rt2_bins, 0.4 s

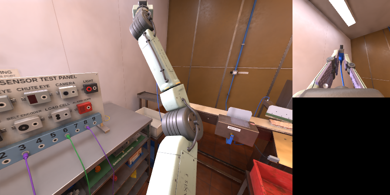R 809 -257 1626, 72 -32 61, -40 -92 0, 13. Base. Head -22 19. Camera 241 -35 1354, 87 -36 -33, -38 -92 0

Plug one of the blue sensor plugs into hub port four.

0 128 128 128 128 128 128 254 129 127 128 128 128
